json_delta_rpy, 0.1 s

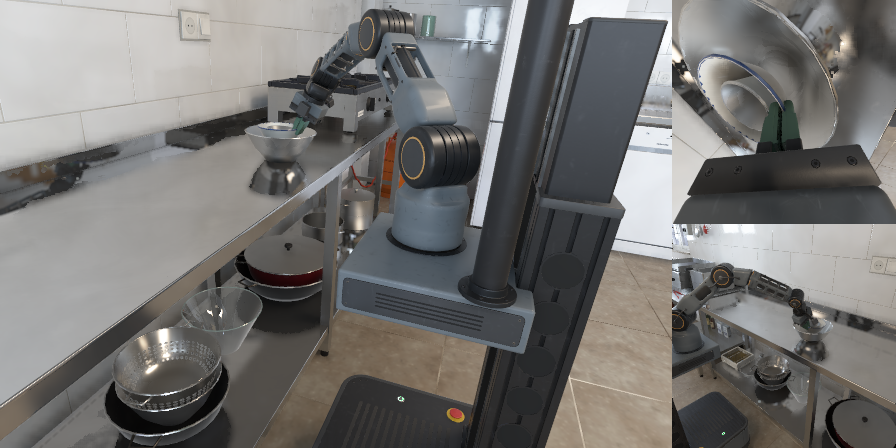R 522 -420 774, 44 -2 -90, -90 4 -44, 2. Camera -9 816 1031, 28 -88 -39, -94 -32 6

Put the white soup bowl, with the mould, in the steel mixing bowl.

{"arm": {"position": {"x": 0.8, "y": 0.1, "z": -8.8}, "rotation": {"roll": 0.0, "pitch": 0.7, "yaw": 0.0}, "grip": 0.00}}
